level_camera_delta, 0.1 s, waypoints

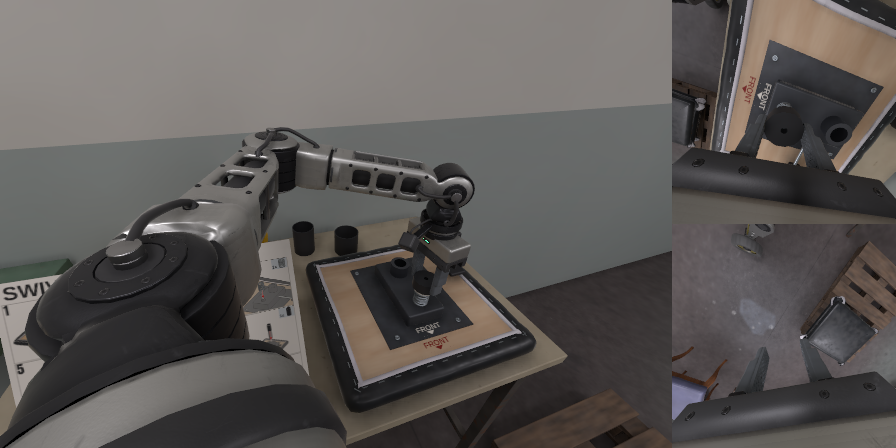R 472 331 -321, 0 100 0, 47 0 88, 44. L 184 387 389, 0 100 0, -41 0 91, 47. Base. Head 58 33. Camera 1278, 0 54 84, 100 0 0

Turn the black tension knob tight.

R500500500500501500500 L500500500500497500517 B499500500 E499500
